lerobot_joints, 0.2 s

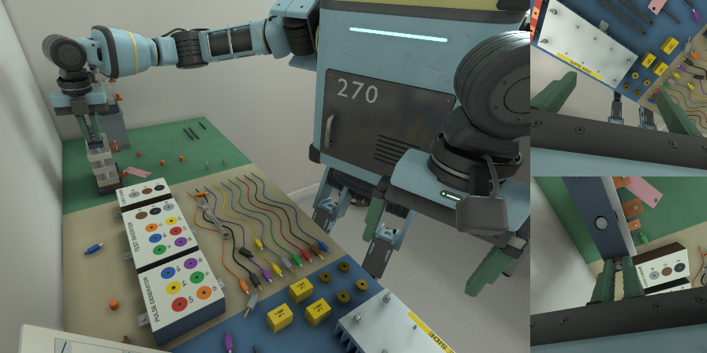R joints 64 66 -43 68 72 -96 113, 457 -600 184, 0 0 -100, -88 47 0, 12. L joints 95 44 -78 117 -90 99 -107, 393 180 268, 0 0 -100, 0 -100 0, 110. Torso joints 506. Base. Camera 691 167 529, -65 -50 -56, -63 77 4
{"right_j1.pos": 63.7, "right_j2.pos": 65.5, "right_j3.pos": -43.4, "right_j4.pos": 67.8, "right_j5.pos": 71.8, "right_j6.pos": -95.7, "right_j7.pos": 113.4, "right_grip.pos": 11, "left_j1.pos": 94.7, "left_j2.pos": 43.7, "left_j3.pos": -78.1, "left_j4.pos": 117.0, "left_j5.pos": -90.1, "left_j6.pos": 98.9, "left_j7.pos": -107.1, "left_grip.pos": 100, "t1.pos": 505.7, "forward.pos": 0.0, "left.pos": 0.0, "turn_left.pos": 0.0}

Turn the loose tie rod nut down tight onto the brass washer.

{"right_j1.pos": 63.5, "right_j2.pos": 65.5, "right_j3.pos": -43.4, "right_j4.pos": 67.9, "right_j5.pos": 71.8, "right_j6.pos": -95.6, "right_j7.pos": 113.9, "right_grip.pos": 25, "left_j1.pos": 94.8, "left_j2.pos": 43.8, "left_j3.pos": -78.1, "left_j4.pos": 117.1, "left_j5.pos": -90.1, "left_j6.pos": 98.9, "left_j7.pos": -107.1, "left_grip.pos": 100, "t1.pos": 505.6, "forward.pos": -0.1, "left.pos": 0.1, "turn_left.pos": 0.0}
